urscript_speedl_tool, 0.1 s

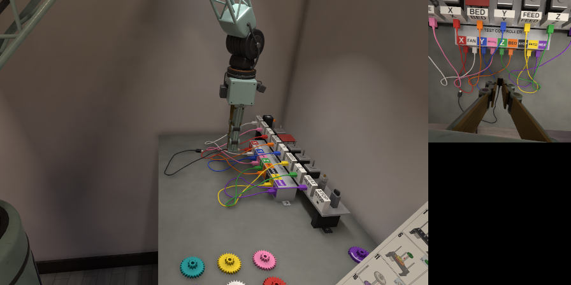R 98 444 871, 0 100 0, 9 1 -100, 15. Base. Camera 573, 3 45 89, 100 -8 0

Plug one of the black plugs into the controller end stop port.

speedl(in_tool([0.188, 0.103, 0.025, -0.05, -0.04, -0.25]), a=5)
rq_move(255)
set_base([0.000, 0.000, 0.00])
